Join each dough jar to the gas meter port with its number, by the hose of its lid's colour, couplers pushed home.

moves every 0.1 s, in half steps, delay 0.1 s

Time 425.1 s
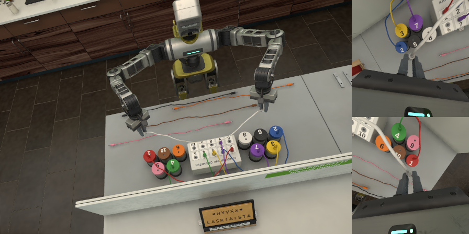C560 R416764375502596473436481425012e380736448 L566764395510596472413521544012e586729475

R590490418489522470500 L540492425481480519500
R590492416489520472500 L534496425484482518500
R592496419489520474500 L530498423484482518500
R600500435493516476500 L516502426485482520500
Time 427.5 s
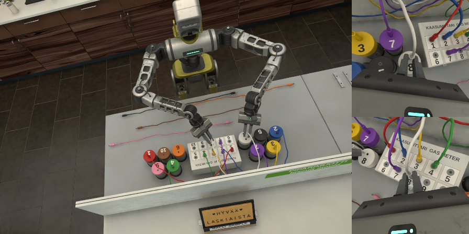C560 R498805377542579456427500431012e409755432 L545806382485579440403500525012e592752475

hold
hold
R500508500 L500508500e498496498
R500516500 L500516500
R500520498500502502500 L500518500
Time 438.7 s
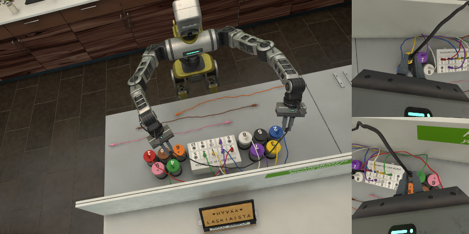C560 R453763347529587459414505449012e410738434 L582763367492588453401497511012e574733462

R581534534506490498500 L451532531512504504500
R563538538502490500500 L455534541506504502500
R543546531494494498500e466522501 L465542541498504500500e567502552
R531552525490496498500 L469550539492504500500e562506556
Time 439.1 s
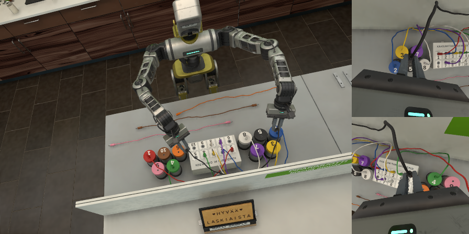C560 R469771353533587463418507444012e415742432 L573770373490590458401495512012e579734465

R523556523488496498500 L471556541486502500500e560512558
R517564518482498498500 L477568541476502497500
R512572516480500497500 L481580541470502497500
R506586512486498498500 L483592530478502499500
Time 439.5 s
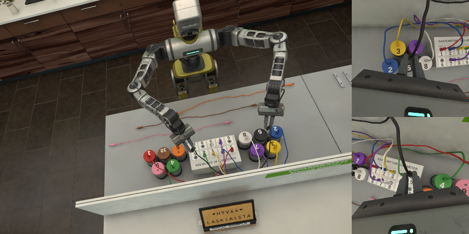C560 R474784358535582454418502442012e405748433 L568784382491583445401499514012e592737479

R502594504492498498500 L490596514490502500500
R500584500e494534502 L496584504e502522496
R500560500 L498558502
R500528502 L498528502
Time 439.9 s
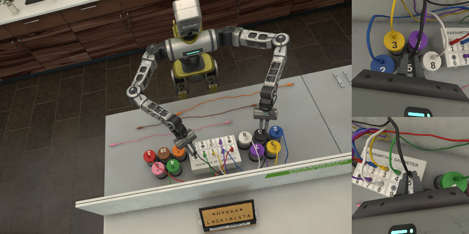C560 R475802359536579450419500441012e400757434 L566803384491579440401500515012e597744484

R500508500
hold
hold
L500500500
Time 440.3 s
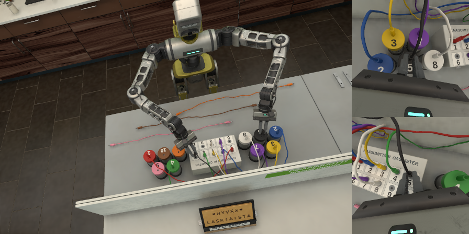C560 R475805359536579450419500441012e400759434 L566805385491579440401500515012e597745483

hold
hold
R500500500
hold
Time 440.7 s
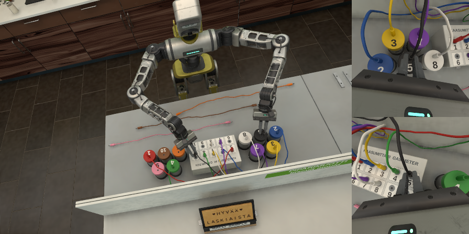C560 R475805359536579450419500441012e400759434 L566805385491579440401500515012e597745483

hold
R500510500 L500508500
R502518500 L500516500
R502520500 L502518500
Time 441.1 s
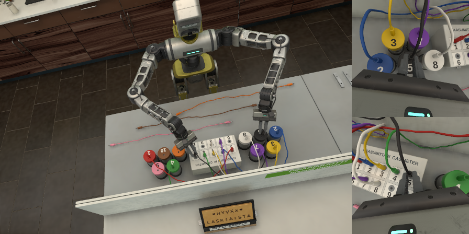C560 R475806359536579450419500441012e400759434 L566806385491579440401500515012e597746483

R500518500502500500500 L502518500
R498524500504500502500 L502526500502498500500
R496538498506502504500 L504538500508498500500
R494550496508502504500 L506548502510500500500
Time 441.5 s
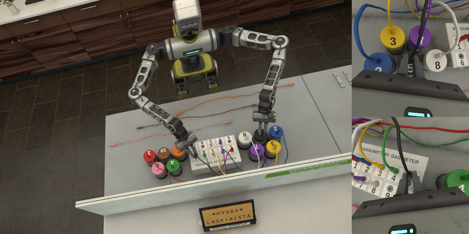C560 R475809359536579450419500441012e401761434 L566809384491579439401500514012e597747482

R492558496508500506500 L508556502512500498500
R492568494510500508500 L508566502514498496500
R490574494514502508500 L510570502516498496500
R490576494 L510566502
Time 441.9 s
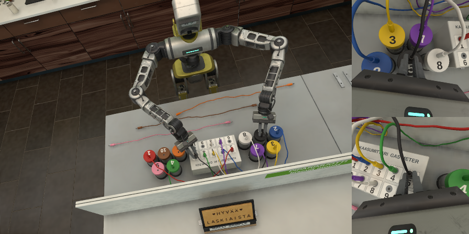C560 R475810359537579451419501441012e402763434 L566811384491579439401500514012e596749481

R492564494510502510500 L510564502
R494548496508502508500 L508548502512498498500
R496528498504502506500e498498500 L504528502508500498500
R498510500500502504500e492490502 L502510502504500500500
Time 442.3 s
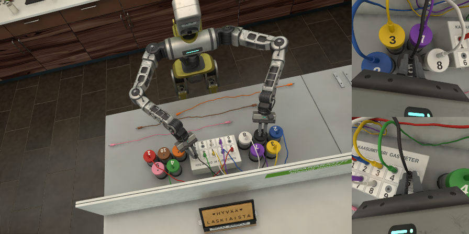C560 R475811359537579451419501441012e402763434 L566811384491579439401500514012e597749481

R498496502498500502500 L500496502500500500500
R500492500 L500492502
hold
hold
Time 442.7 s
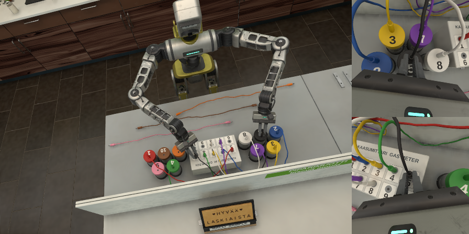C560 R475811359536579450419500441012e401762434 L566811384491579439401500515012e597749483

R498492502498500500510 L500492502498500500510
R498492502498500500509 L500492502498500500509e500488502
Le498490498
R500506500
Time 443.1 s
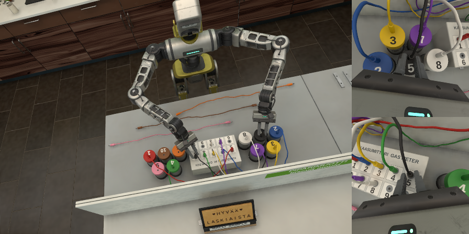C560 R475809359536578449419500441021e401761434 L566810385491578438401500514021e597748483

R496494504 L500492506
R490470516 L502470518
R475448531502498504500 L497448538506504494500
R457434549506494512500 L482436556514512486500
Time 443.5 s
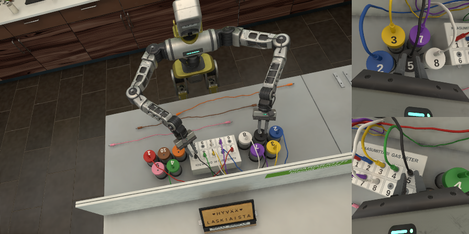C560 R473805361536579450419499441021e399760435 L566805388491579439401500515021e598746485

R440428560509488520500 L472438561519516481500
R430430568513484526500 L470452555521516479500
R424438568515482530500e457448529 L467466551523520477500
R418448564517482534500 L459474551529524473500e475456477
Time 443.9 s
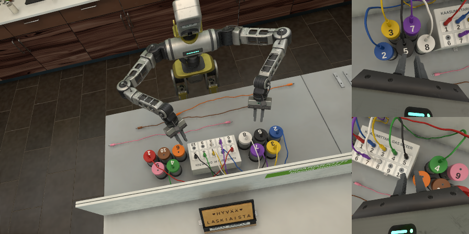C560 R460790374527587458426491434021e388751439 L560793400497587451404511527021e599740489

R412462556517484534500 L451484551533526469500
R415478546515484530500 L449496545533528467500
R417492536513484526500 L449508537533528467500
R421502528513486526500 L449516531533528467500
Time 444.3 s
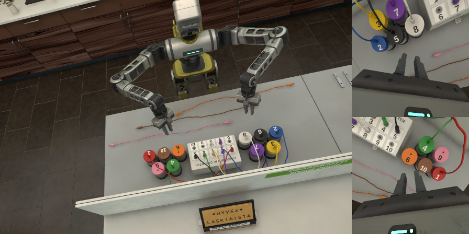C560 R441783386510595470438482424021e381743445 L550791410510595472416524549021e592731482

R421508520513488524500 L449522527533528467500
R424514516511488524500 L449524525533528467500
R416522514511486524500 L457522519529522473500e427490448
R404528513513484528500 L474514511518514483500
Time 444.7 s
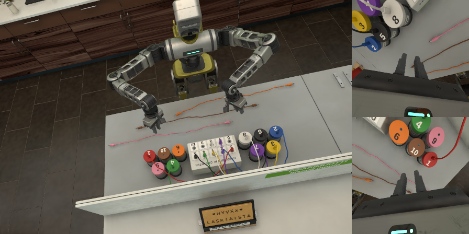C560 R424785390494598479449479416021e376743449 L539795416531595492436527572021e577727468

R392532515515484532500e473506525 L488508506508508490500
R384534515515482534500e473504527
R378532515515482534500e471508531
R376532515515482534500e473514529
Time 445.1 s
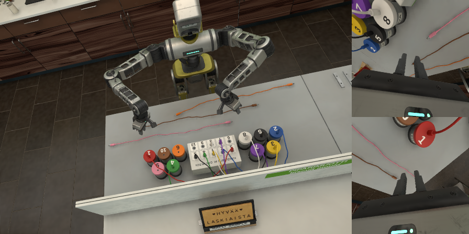C560 R399792393473595487466478408021e370745455 L536797417536593496441526576021e570726463

R378534515515482534500e477514525
R378534515517482536500
R390530513515482532500 L490506504506506494500
R408526509513484526500 L470520511519516481500
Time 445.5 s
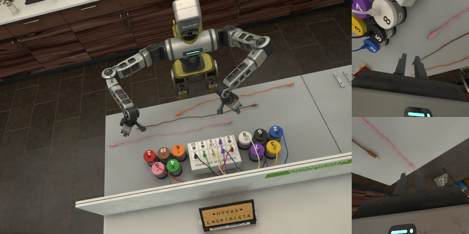C560 R373799395450587493485483403021e364748461 L536797417537593496441526577021e570726463

R422528506509488524500 L456534515529524471500
R430534506509488522500 L454542515533528467500
R434542508509488522500 L456550515533528467500
R438552506509486524500 L458560515531528467500
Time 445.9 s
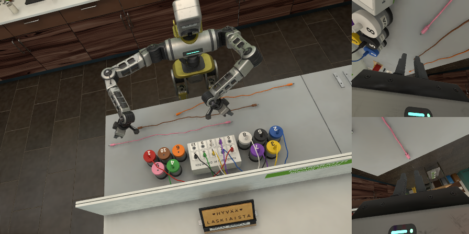C560 R355806397437577494497490401021e361751465 L527804420556583507462518590021e555731454

R444568504511486524500 L464574511529526469500e401566471
R456584503511488522500 L472590507527524471500e406578481
R472584501508490518500e517522472 L482588506521518479500
R488568500504492514500e517516476 L492570504512512488500
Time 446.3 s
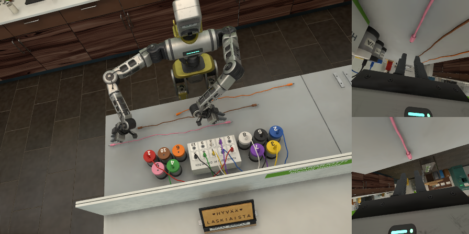C560 R344822398425565493508498400021e361756464 L520822422575565511482504598021e533745447

R498540500502496508500 L500542500506506494500
R502518502 L502518500
hold
hold
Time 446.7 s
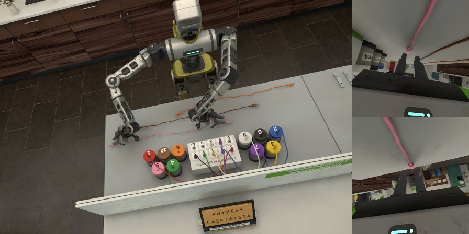C560 R343829398421561492510500401021e364759460 L519830422578561511486500599021e527755447

hold
R492504494500498500500 L514506496500502500500
R482512490500496500500 L530514495500504500500
R480522489502494500500 L532524497
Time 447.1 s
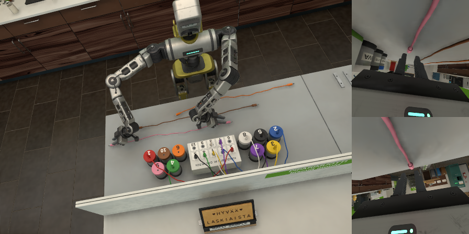C560 R342830397422561491511500401021e364759460 L521830422578562510487500599021e528754447

R480528491 L526528497500502500500
R484526496 L518526498
R492520498 L510518500
R498510500 L504508500
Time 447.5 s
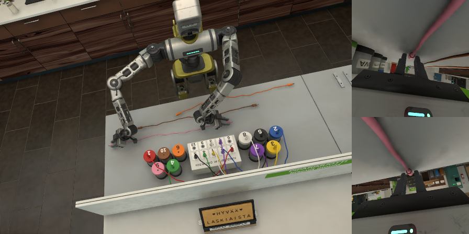C560 R338836396422561490514501401021e365761459 L527836421578562509488500599021e531757447

hold
L500502500
hold
R500500500500500500479 L500502500500500500479
hold
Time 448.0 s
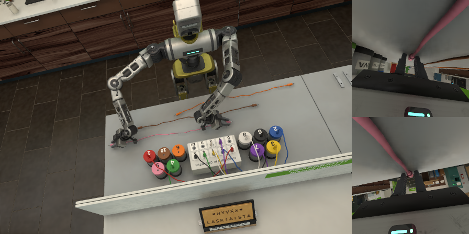C560 R338836396422562490514501401021e366761459 L527836421578562509488500599021e531758447

hold
hold
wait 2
R506476500496502494500 L496480500498498506500
R512450500492508490500 L490452500494494510500
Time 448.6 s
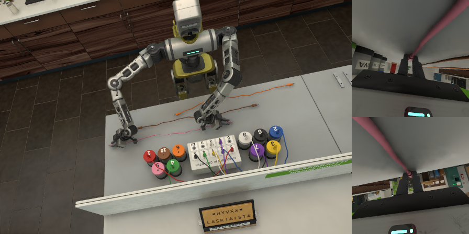C560 R338836396422562490514500401012e366761459 L527836421578562509488500599012e531758447

R522424499489514482500 L486422496488488518500e530430503
R530406495487520476500 L484404490483484524500
R536396491483524470500e487466522 L488394484479480529500
R540396485479528465500e494464514 L493394480475476531500
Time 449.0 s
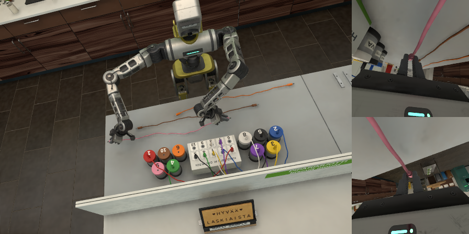C560 R344818395432573492501490401012e361756464 L524818420567574509478508597012e538744448

R543400481477530465500 L499402476475474531500
R545406479477532465500 L501412476475474531500
R545408475477532463500 L503416474475474531500
R545408473477532463500 L503416472475474529500e547458533
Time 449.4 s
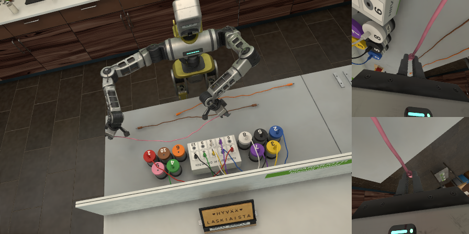C560 R353796391452587491474476407012e361750466 L523797415546589503457519588012e552730454

R547412471477532463500 L505416468475474531500e543460535
R549416467477530463500 L507414462473474533500
R551424459475530463500 L511418452471472535500
R555430450475532463500 L514426444471472535500
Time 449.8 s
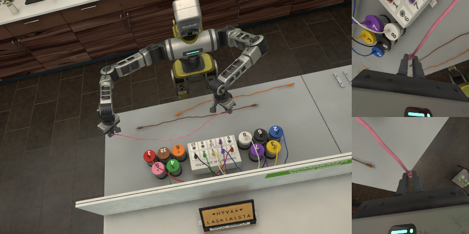C560 R364777384475596484445473421012e364744462 L525778407524597492435522573012e562722461

R560440438477532463500e535472465 L518438434473472533500
R564450428477530465500e541474461 L524448423473472533500
R568464418477530465500e545484459 L530464411471474533500
R573476408475530465500e549492455 L535476403473474531500
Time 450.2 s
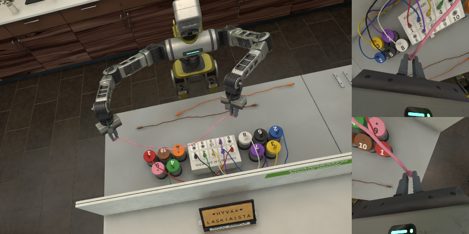C560 R378765370497596471422479441012e371739455 L529765392502596474416516553012e569721465

R573490400477528465500e561498448 L533488399475476529500
R575498398479526467500e572502446 L525498401477480527500
R581506402481522471500e577506450 L497504408481486527500
R580510412483518476500e581508456 L462508421485492528500
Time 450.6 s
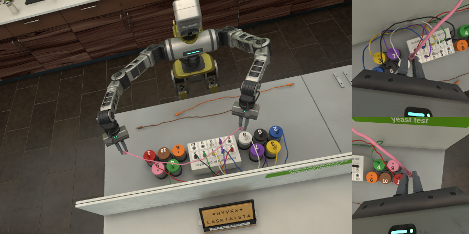C560 R394763349513588455408494461012e385738443 L536763370487589456407504536012e568727462

R566516440488510484500 L421514452493500520500
R547518467494502492500 L388518485502510510500
R522510489 L374518509506516506500
R510506498498498500500 L375518517508518504500e433506480
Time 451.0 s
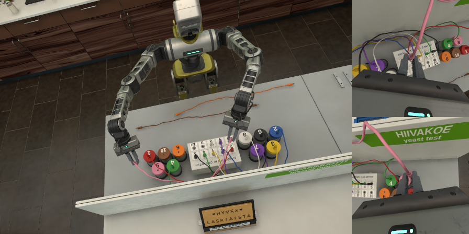C560 R408766338520583448406502467012e399739436 L517766362474585455408492538012e557733454

R520518499498496500500 L381524521508516504500e436504484
R536536497498492500500 L389530523504516502500
R536552501496494500500 L419546528494510500500
R528560507494496498500 L451558533482506498500
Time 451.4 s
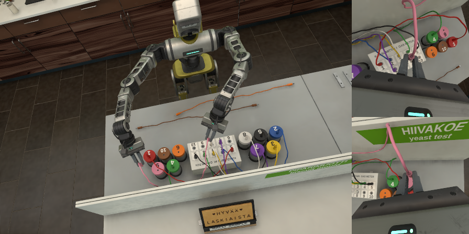C560 R413771338521583448407501464012e398742436 L492772366468586461413489548012e544734450

R522570511492498498500 L471568537478504499500
R516586512492498498500e455540521 L479584537480502499500e542504507
R510602510494498498500 L485596530484500498500
R506604508 L492590516490500498500
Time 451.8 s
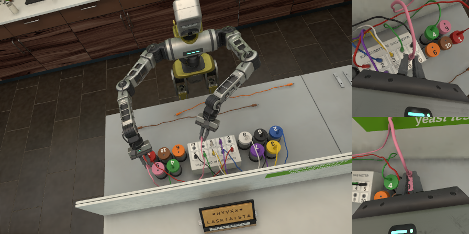C560 R417789340523579444407500462012e387751440 L486789374468580449414498551012e554736452

R510590508 L498576506
R520554517 L502556500
R525520521 L500538500
R516504514 L500516502
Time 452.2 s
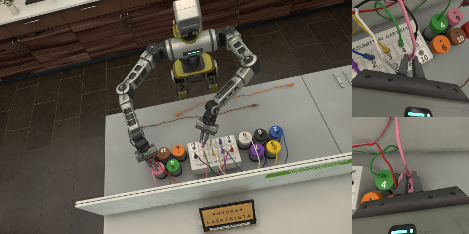C560 R421804343524579443407501462012e384759442 L486804375469579447414500551012e555741451

hold
R500500500
hold
R500502500 L500502498
R500510498500502502500 L502510498e498500500
